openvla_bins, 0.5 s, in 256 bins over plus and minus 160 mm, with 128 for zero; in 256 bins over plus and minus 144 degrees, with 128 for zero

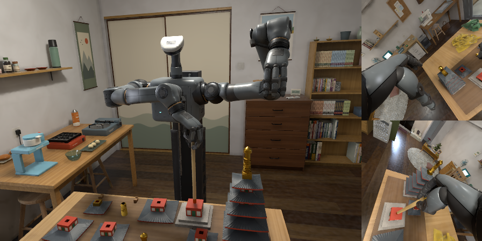R 46 92 931, 3 96 28, 77 15 -61, 4, tips 17 37 123, 24 57 124, 6 58 124, -14 43 56. L 296 -101 799, 4 96 28, 34 -27 90, 96, tips 17 13 122, 29 -106 123, 6 -107 125, -18 -107 121. Base. Camera 681, -4 -96 -28

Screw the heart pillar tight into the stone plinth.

130 129 127 130 176 142 0 127 125 129 129 129 128 128 128 128 128 128 128 128 128 128 128 128 128 255 128 128 128 128 128 128 128 128 128 128 128 128 128 128 128
